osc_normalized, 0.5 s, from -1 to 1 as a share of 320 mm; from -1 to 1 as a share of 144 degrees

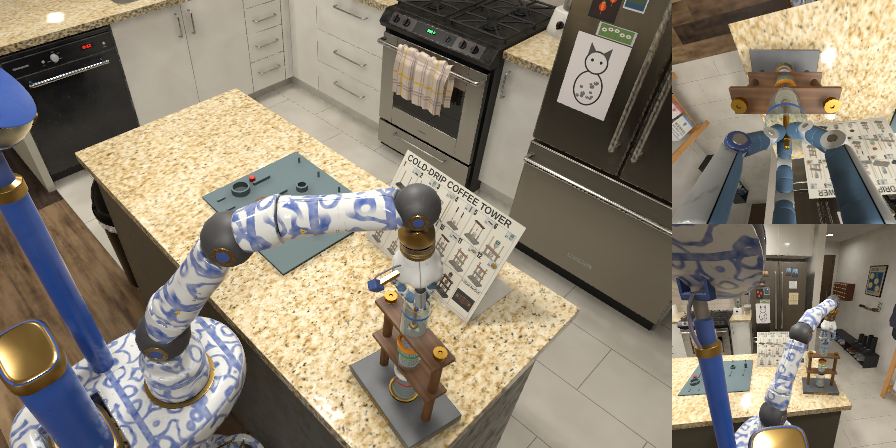R 439 -353 364, 13 -2 -99, 64 76 7, 3, tips 0 -7 146, 10 6 146, -9 6 146. Base. Camera -104 -739 1163, 48 55 -68, 75 -66 0

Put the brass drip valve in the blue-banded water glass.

[0.000, 0.000, -0.005, 0.000, 0.000, 0.000, 1.00, -0.003, -0.023, 0.010, 0.052, 0.021, 0.030, -0.047, 0.014, 0.022, 0.000, 0.000, 0.000]
